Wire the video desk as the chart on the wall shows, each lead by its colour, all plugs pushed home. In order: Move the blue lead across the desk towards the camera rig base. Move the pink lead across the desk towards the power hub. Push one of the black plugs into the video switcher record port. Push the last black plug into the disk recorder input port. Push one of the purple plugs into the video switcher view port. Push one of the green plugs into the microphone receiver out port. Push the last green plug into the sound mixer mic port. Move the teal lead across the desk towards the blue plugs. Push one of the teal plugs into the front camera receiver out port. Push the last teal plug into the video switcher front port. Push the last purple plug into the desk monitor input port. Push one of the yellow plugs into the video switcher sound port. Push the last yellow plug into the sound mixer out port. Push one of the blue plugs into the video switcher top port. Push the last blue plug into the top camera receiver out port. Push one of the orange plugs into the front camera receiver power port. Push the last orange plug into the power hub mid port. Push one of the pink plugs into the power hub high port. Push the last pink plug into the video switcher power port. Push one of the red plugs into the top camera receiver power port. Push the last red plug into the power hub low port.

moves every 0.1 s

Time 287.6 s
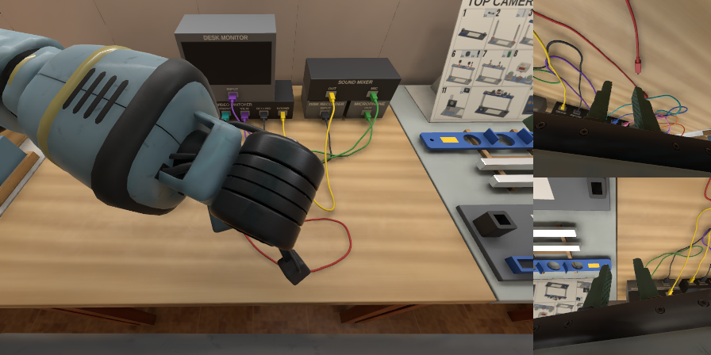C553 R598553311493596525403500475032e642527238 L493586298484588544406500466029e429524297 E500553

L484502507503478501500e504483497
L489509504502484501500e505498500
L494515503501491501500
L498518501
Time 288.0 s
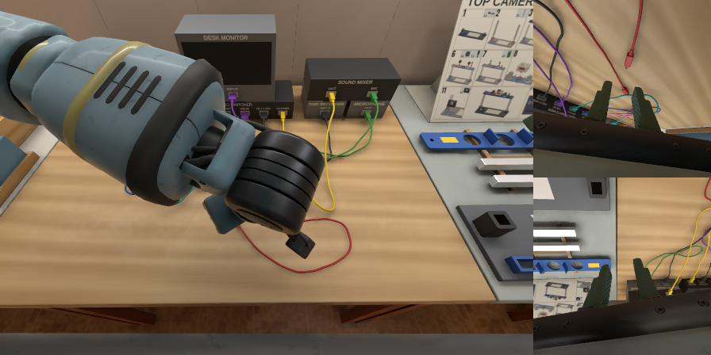C553 R598553311493596525403500475032e642527238 L488590300472587541418500443029e431521296 E500553

L500511500
hold
L500500500
hold
L499502500
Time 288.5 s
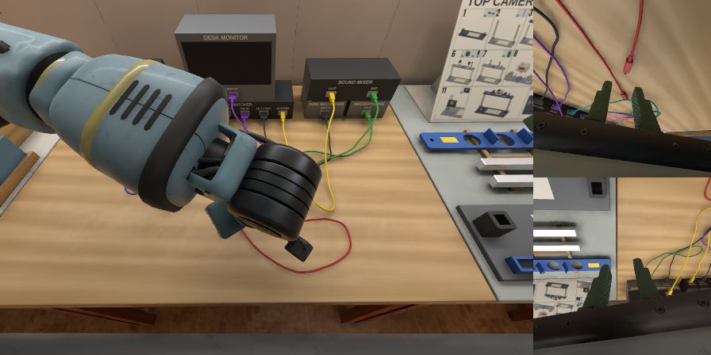C553 R598553311493596525403500475032e642527238 L488593300471586541418500443029e431523297 E500553

L498508501500499500500
L496516502
L494524502500499500500
L495529502500498500500
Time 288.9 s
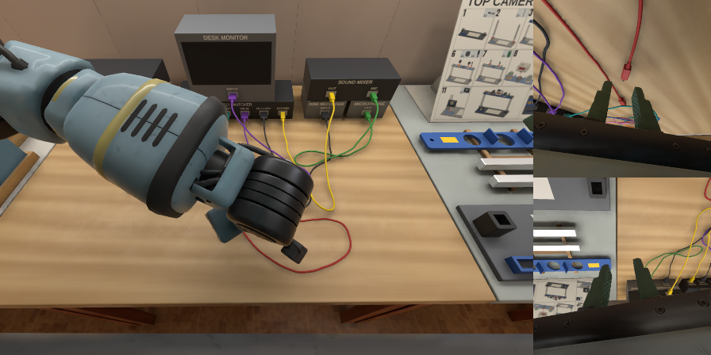C553 R598553311493596525403500475032e642527238 L486599301471586541418500442029e430528297 E500553

L497526501
L499519500
L500510500
L500503500500500500470
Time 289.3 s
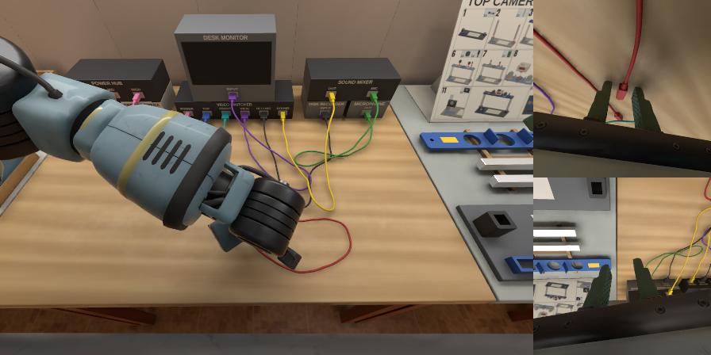C553 R598553311493596525403500475032e642527238 L485608301470586541419500441029e431533298 E500553

hold
hold
hold
L500500500e500496500
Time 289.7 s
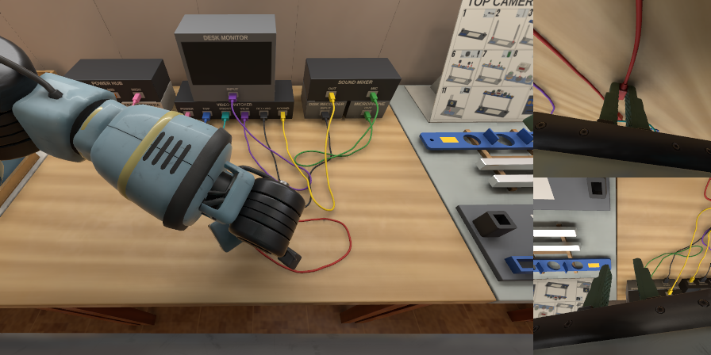C553 R598553311493596525403500475032e642527238 L485608301470586541419500441011e431533298 E500553

L500491500e499489499
Re500502501 L499478500
L497464501
L491457501500501500500
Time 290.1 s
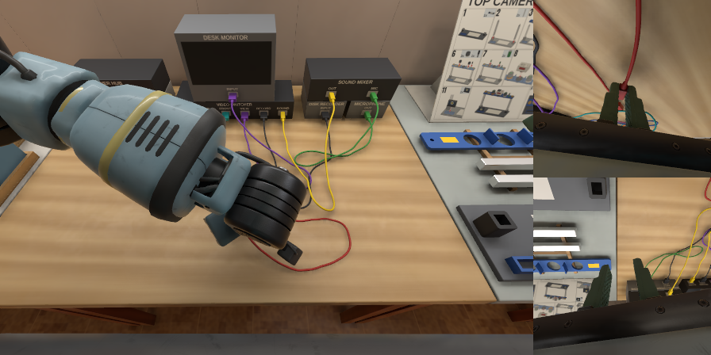C553 R598553311493597525403500475032e642527238 L485599301470587541419500441011e429527297 E500553

L477459504500502500500e469471489
L461469506500502500500
L448481508500503500500
L440492509500504500500
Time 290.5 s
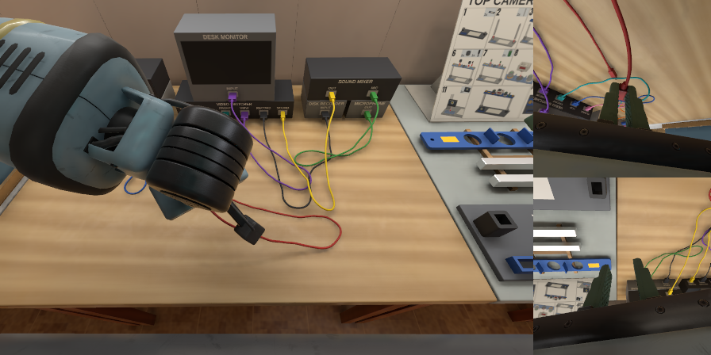C553 R598553311493596525403500475032e642527238 L469585304473587542417500445011e409518291 E500553

L437497509500504500500e431503465
L437498509500503501500e436504459
L438498509500503501500e438508452
L438498510500504500500e444514446
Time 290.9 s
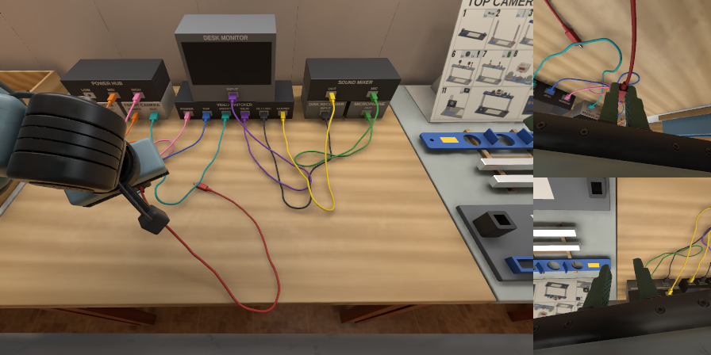C553 R598553311493596526403500475032e642527238 L442584308475587543414500449011e380521273 E500553

L438498511500504500500e451517443
L438499514500505500500e459519442
L441500521500507500500e469519448
L446500529500510501500
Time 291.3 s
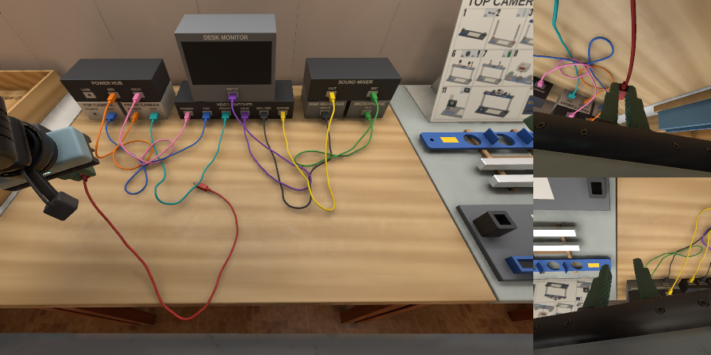C553 R598553311493596526403500475032e642527238 L415583315479587545410501457011e361529249 E500553

L451500538500513501500
L457501545500514500500
L461502550501516500500
L465503552501517501500
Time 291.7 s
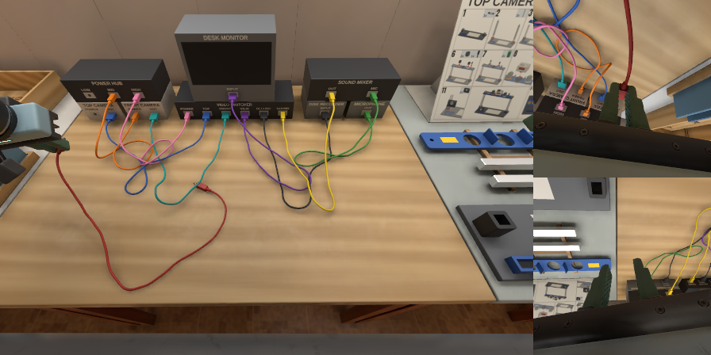C553 R598553311493596526403500475032e642527238 L395584334489587548403500477011e359533243 E500553

L469505552501516501500e509495521
L473508550500514500500
L479514545500511500500
L487521539501508500500
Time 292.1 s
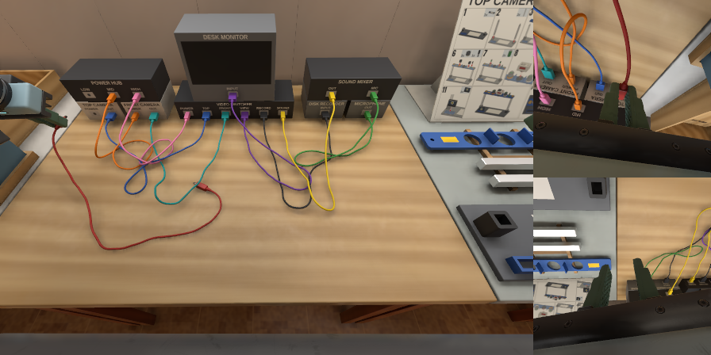C553 R598553311493596525403500475032e642527238 L383588355499587549400500497011e363532254 E500553

L494525532
L500526525
L503524520
L503519515500501500500
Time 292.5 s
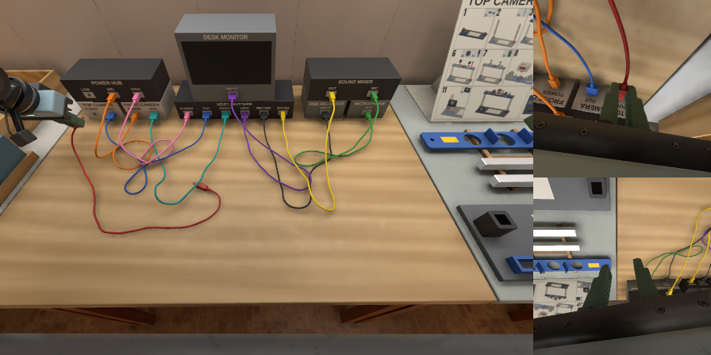C553 R598553311493596525403500475032e642527238 L381599367500587550400500501011e369536264 E500553

L502510508
L501504503
hold
L501500500
hold
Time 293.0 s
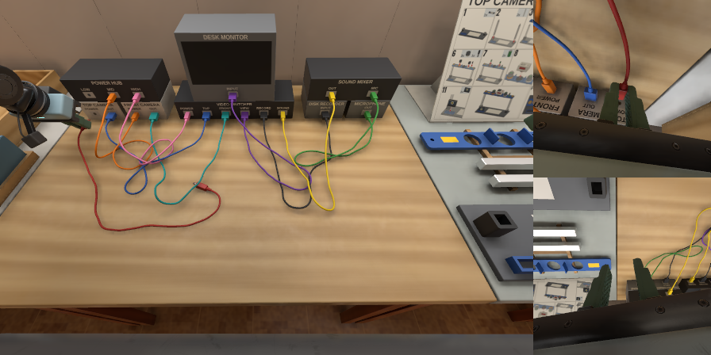C553 R598553311493596525403500475032e642527238 L381602369501587550400500501011e371537266 E500553

hold
L499502508501500500500e505499506
L497505516e511502513
L497504518501500500500e512505514
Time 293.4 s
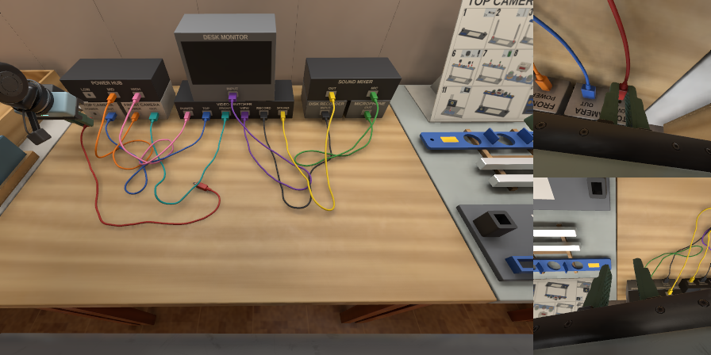C553 R598553311493596526403500475032e642527238 L381603374501586551400500501011e373538269 E500553

L498503515e511504512
L499501513501500501500
L500500512
L500500512
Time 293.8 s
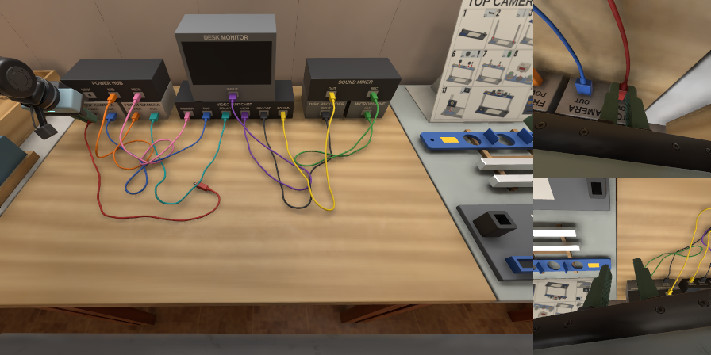C553 R598553311493596526403500475032e642527238 L380604379500586551400500501011e378539274 E500553

L501499514
L501499512
hold
hold
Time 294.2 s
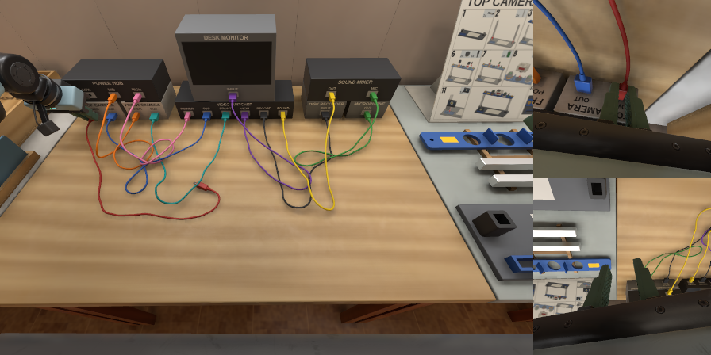C553 R598553311493596526403500475032e642527238 L380604380500587550400500501011e380540277 E500553

L501499504
L501499500
L502499499
L502499498
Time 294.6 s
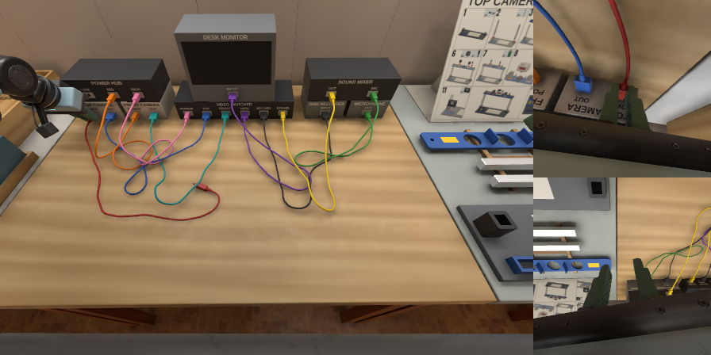C553 R598553311493596525403500475032e642527238 L380604379500586551400499501011e379540275 E500553

L502499498
hold
hold
L502499498500500499518
hold
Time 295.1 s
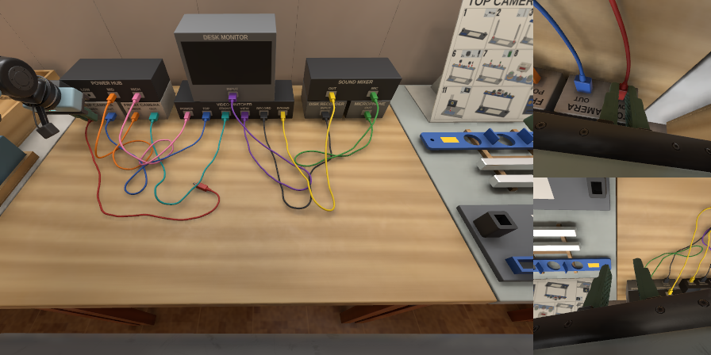C553 R598553311493596525403500475032e642527238 L380604379500585552400500501017e379540275 E500553

hold
hold
L500496496
L500488491
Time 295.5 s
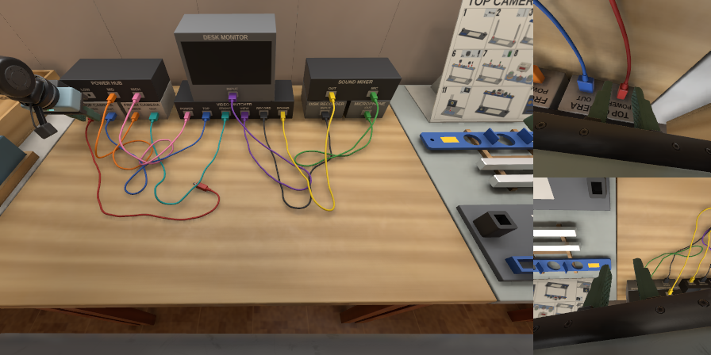C553 R598553311493596525403500475032e642527238 L380602378500585552400500501029e377539274 E500553

L501476483
L501466475e480479476
L509464470499497500500e481479471
L522469467499492500500e484483474
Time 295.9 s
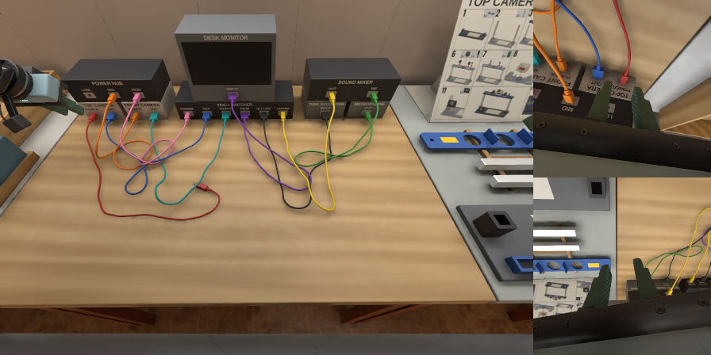C553 R598553311493596525403500475032e642527238 L383588367498586552400500497029e370532264 E500553

L536479467499487500500e490487482
L547490470499483500500e499488495
L553499472499480500500e507490508
L555502473499479499500e513489516
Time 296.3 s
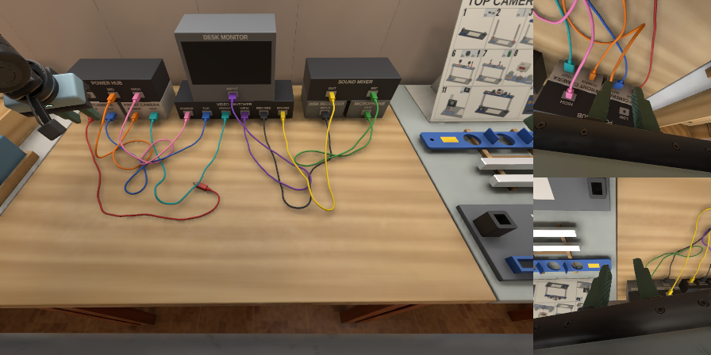C553 R598553311493596525403500475032e642527238 L403584353485586549404500471029e368527261 E500553

L557501473500479499500
L556502472499479500500
L556501472499479500500e531489532
L556502472499479500500e539488535
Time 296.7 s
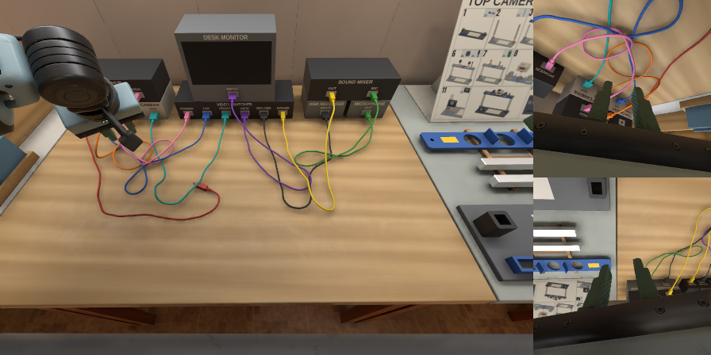C553 R598553311494596525403500475032e642527238 L428585341471586542418500443029e379522272 E500553

L556501472500480499500e543490534
L556501472500480499500e546492532
L555501472499479499500e552495531
L554502473499479500500e553500528
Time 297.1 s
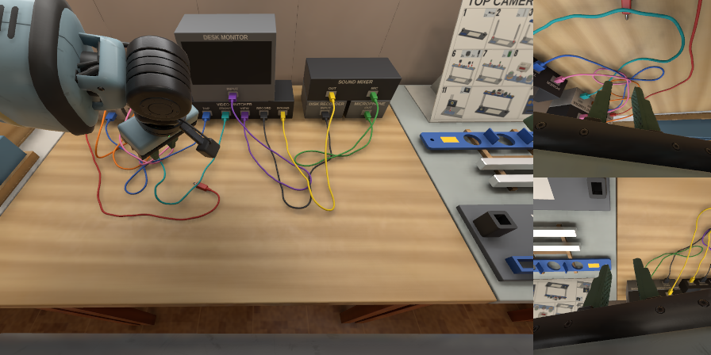C553 R598553311494597525403500475032e642527238 L452585328460586531439500421029e399518286 E500553

L548505476500482500500e548502522
L537511481500487499500e538504515
L523514488500492499500e524509510
L510518495500496500500e511510506
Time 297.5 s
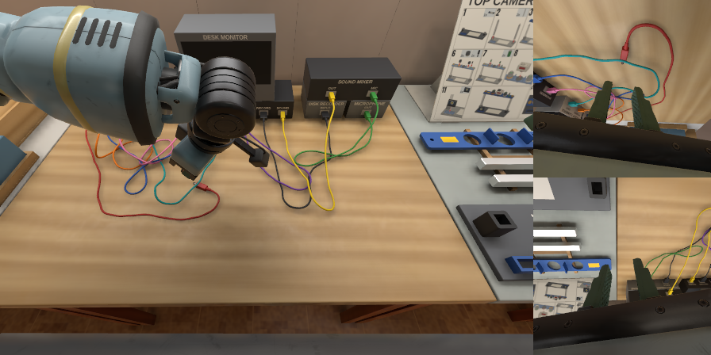C553 R598553311493596526403500475032e642527238 L466590320455586523454500411029e416521294 E500553

L502515499
hold
hold
hold
L500500501
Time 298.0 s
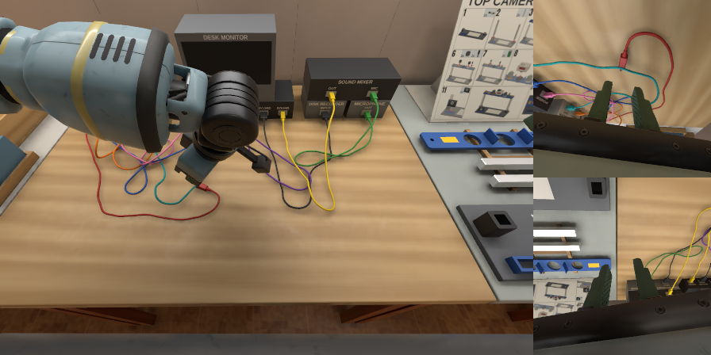C553 R598553311493596525403500475032e642527238 L466593320455586523454500411029e417522294 E500553

L500502501500500500495
L501509501
L501517501500499500500
L501524502
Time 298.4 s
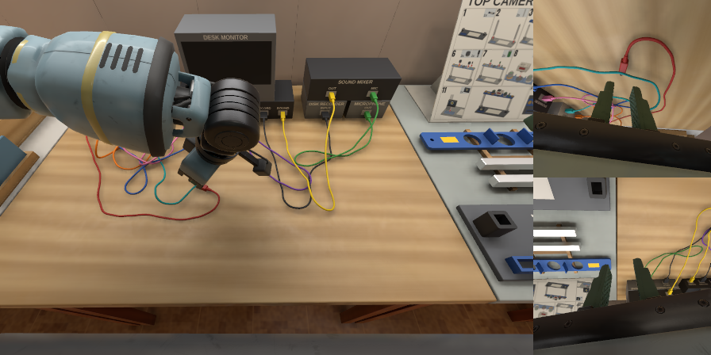C553 R598553311493596525403500475032e642527238 L466597321455586523455500411024e418525295 E500553

L502528502500499500500
L502526501
L501519500
L500510500
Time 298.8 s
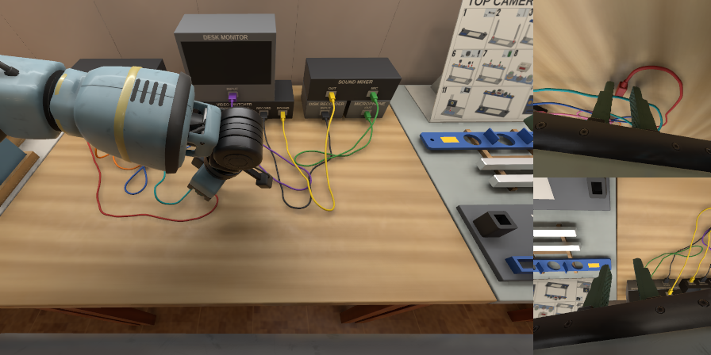C553 R598553311493596525403500475032e642527238 L467607321455586522456500410024e420531296 E500553

L500503500500500499476
hold
hold
hold
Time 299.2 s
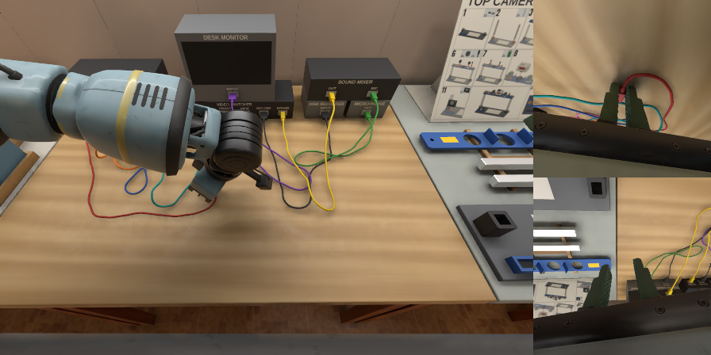C553 R598553311493596525403500475032e642527238 L467608321455587522456500410011e420532296 E500553

L501500500
L509500496e508496501
Re500500500 L517497492
L517490492
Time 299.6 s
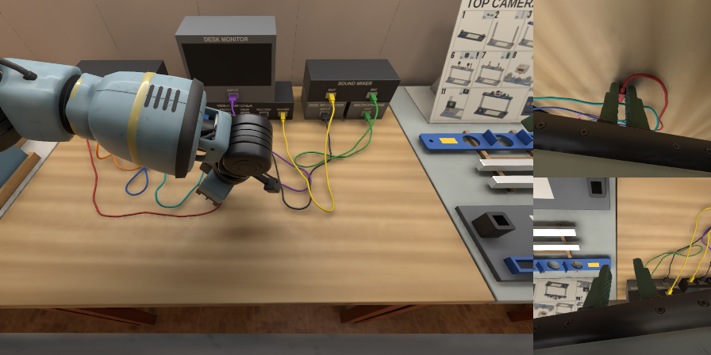C553 R598553311493597525403500475032e642527238 L471607319455587522456500410011e423531297 E500553

L511481494
L504466498
L496458498500501500500e493473494
L481459497499503500500
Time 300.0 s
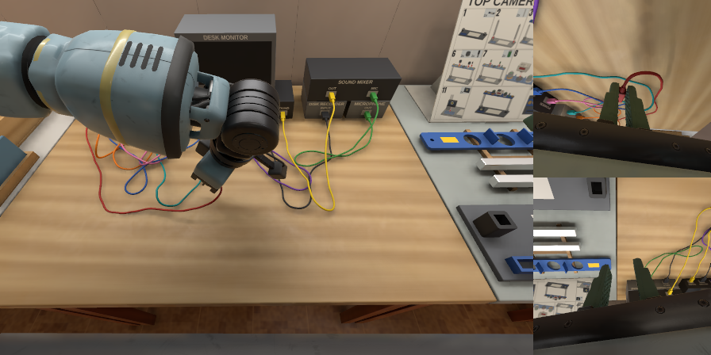C553 R598553311493596525403500475032e642527238 L472592318456587523454501411011e423524296 E500553

L465465495499506500500
L450478493500508500500
L441488491500509501500e439491472
L438494490500510501500e438496465
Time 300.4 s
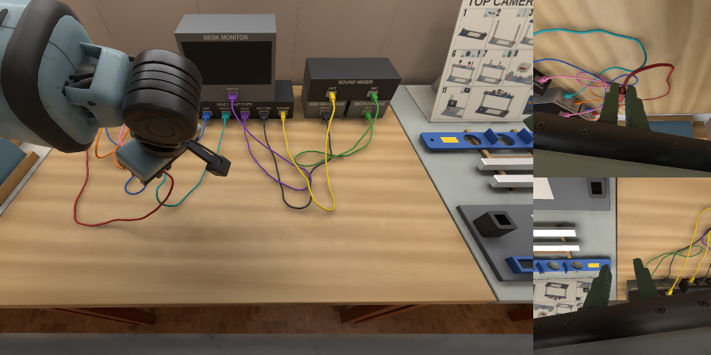C553 R598553311493596525403500475032e642527238 L449583315459587528443500417011e401517287 E500553

L438495491500510500500e437503458
L438496496499512500500e439507451
L438496503499514501500
L441498515500518501500
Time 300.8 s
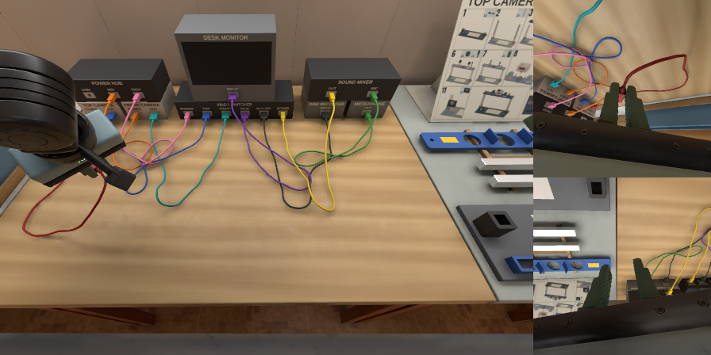C553 R598553311493596526403500475032e642527238 L422581315466587535428500430011e374520266 E500553

L445500528500522500500
L452502540500525500500
L458504548501526501500e488511479
L462504552501527501500e494505489
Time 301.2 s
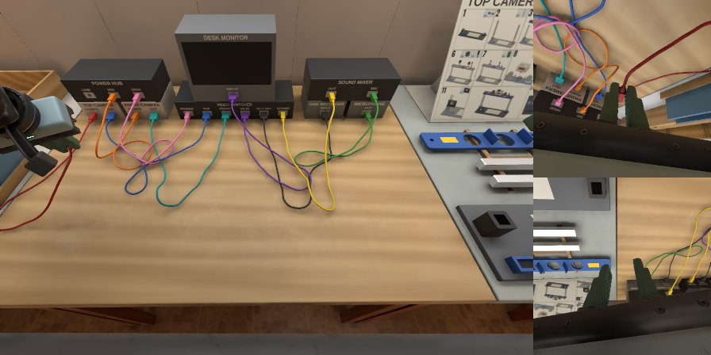C553 R598553311493596526403500475032e642527238 L401583333481587546408500462011e362528250 E500553

L465504553501527500500
L468504552500525500500
L472504550501521500500
L481505547501515500500
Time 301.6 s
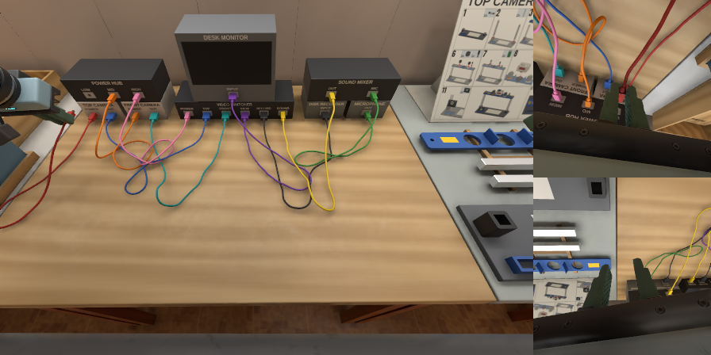C553 R598553311493596525403500475032e642527238 L388585355498587550400500495011e363530253 E500553

L489506542501509500500e517500530
L497505534501504500500e518497529
L501504526e515499522
L503502515
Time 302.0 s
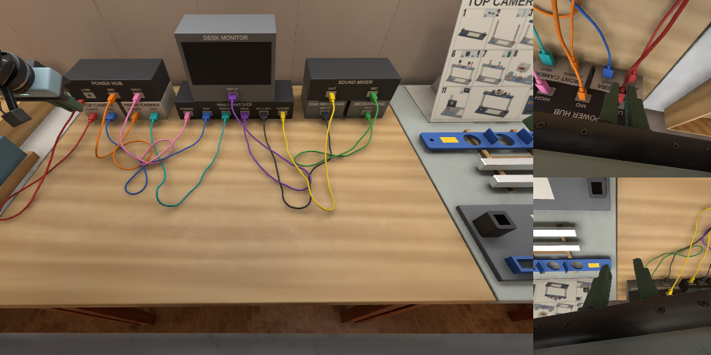C553 R598553311493596526403500475032e642528238 L386587368501586550400500501011e370530264 E500553

L502500505500500500500
hold
L501499500
hold
hold
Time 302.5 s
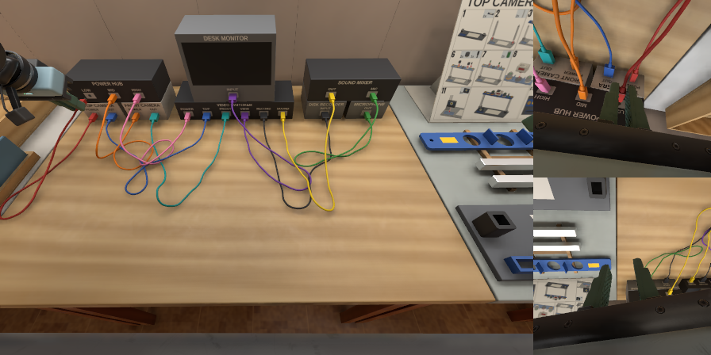C553 R598553311493596525403500475032e642527238 L386587369500586550400500501011e371530265 E500553

L498503507
L496506513501500500500
L497506514502500500500
L499503513
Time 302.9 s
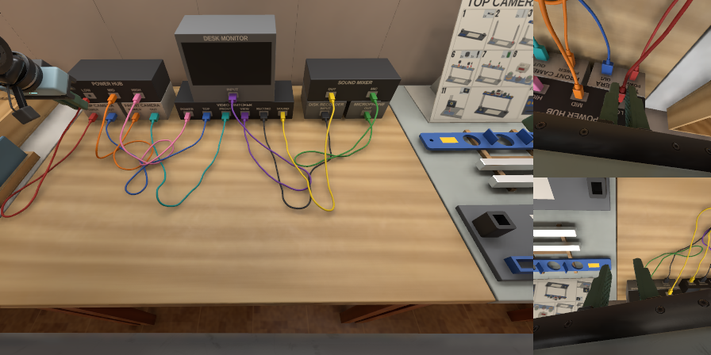C553 R598553311493596525403500475032e642527238 L385589373501586551400500501011e373532269 E500553

L500500512
L500500511
L501500512
L500500514
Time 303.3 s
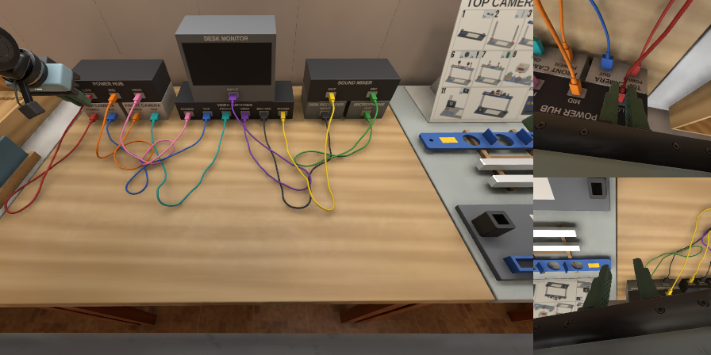C553 R598553311493596526403500475032e642528238 L385589377501586550400500501011e377533273 E500553

L500500513
hold
hold
hold
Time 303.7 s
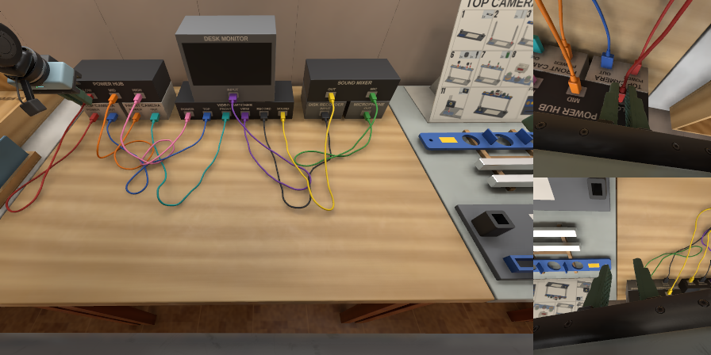C553 R598553311493596526403500475032e642528239 L385589378501587550400500501011e378533275 E500553

L501500505
L501501500
L501500499
L501500498
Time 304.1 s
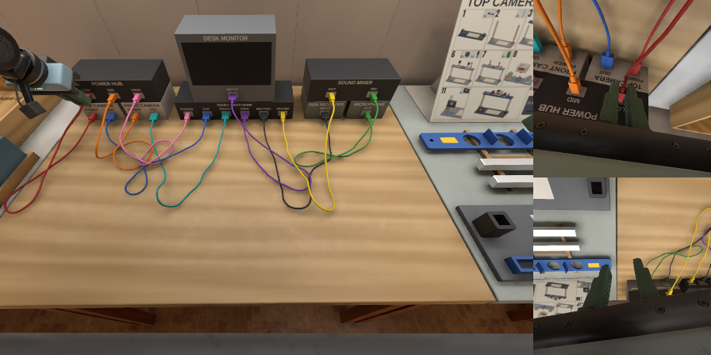C553 R598553311493596525403500475032e642527238 L385589377500586552400500500011e376533272 E500553

hold
hold
L501500498500501500518
hold
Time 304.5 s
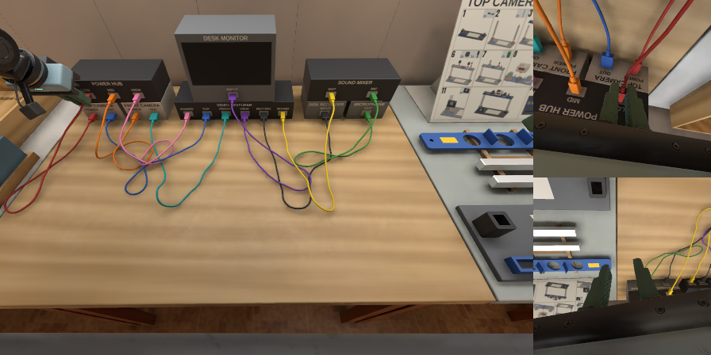C553 R598553311493596525403500475032e642527238 L385589377500585552400500501011e376533272 E500553

hold
hold
L500499499
L500495492
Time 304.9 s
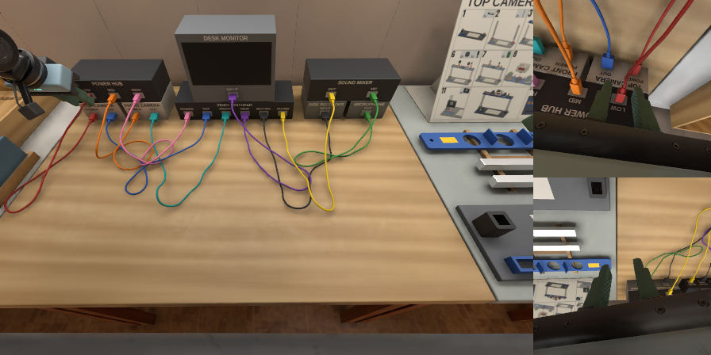C553 R598553311493596525403500475032e642527238 L385589376501586552400500501029e376533271 E500553

L501489483
L505483471501500500500e481489473
L512479464503500500500e478487466
L525478461505500500500e478493463
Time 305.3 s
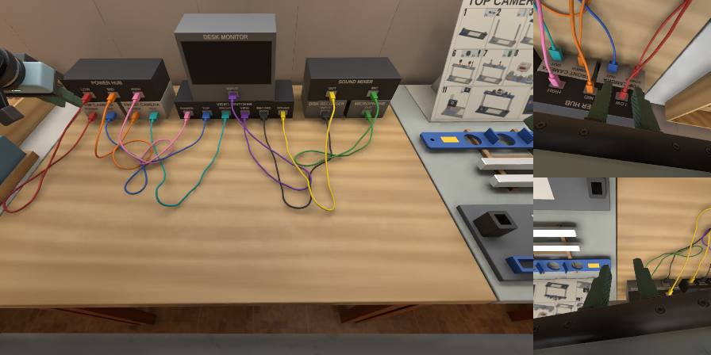C553 R598553311493596525403500475032e642527238 L389580363500584555400500501029e368528260 E500553

L536480463508500500503
L544482467510500500500
L548484470511500499500
L547485472511500499500
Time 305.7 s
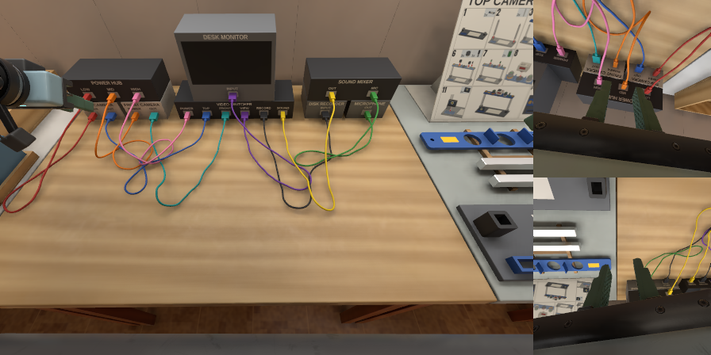C553 R598553311493596525403500475032e642527238 L408573348501574567400500501032e362529249 E500553

L540487475510500500500e498499495
L531491482507500500500e500495499
L521494488505500500500
L510497494
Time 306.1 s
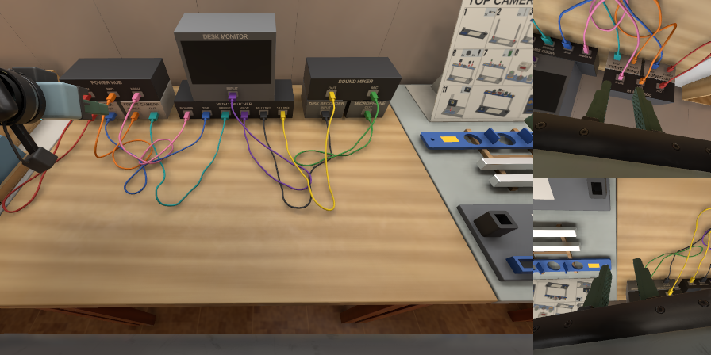C553 R598552311493596525403500475032e642527238 L420568341500567575400500501032e361527248 E500553

hold
hold
hold
hold
